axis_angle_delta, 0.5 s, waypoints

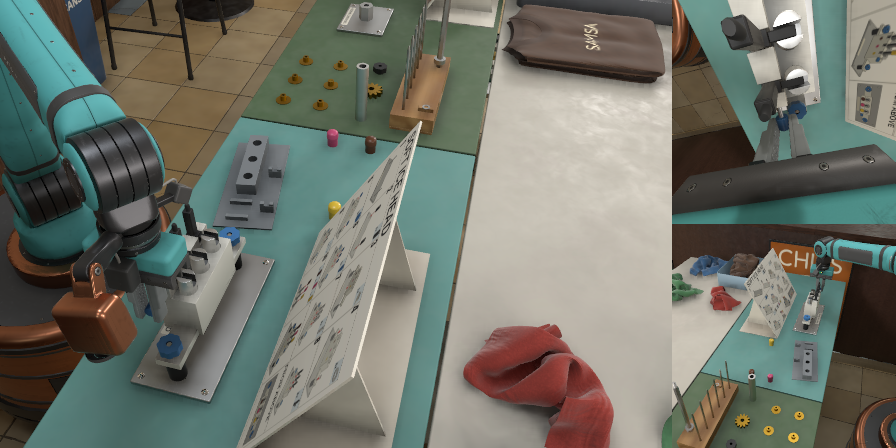R 655 -377 931, 1 -8 -100, 100 10 0, 15. Camera 1051 -753 1572, -25 67 -70, 93 36 0

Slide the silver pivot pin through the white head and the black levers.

position: -0.1 1.5 0.0; gripper: 0.0
